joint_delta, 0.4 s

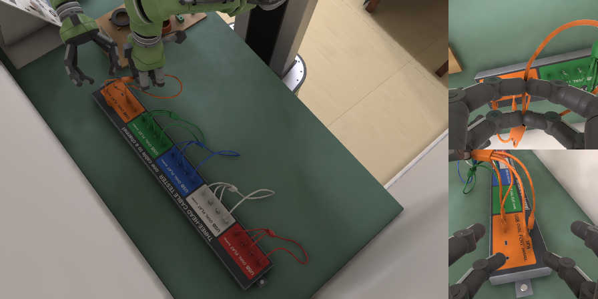R joints 15 3 45 34 96 -95 23, 611 -104 84, 36 84 -40, 92 -39 2, 87, tips 18 -46 147, 18 57 147, -18 28 146, -18 -28 146. L joints -19 12 41 63 130 137 30, 571 17 139, 13 -8 -99, 47 88 0, 0, tips 18 8 132, 18 -5 132, -18 -6 132, -18 7 132. Torso joints 735. Base. Camera 885 431 980, -32 -17 -93, -61 79 6

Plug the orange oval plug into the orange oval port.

R496487517519458572529501t500500500i500500500m500500500r500500500 L449523465518455507714500t500486490i500522484m500521485r500479485 B500500500
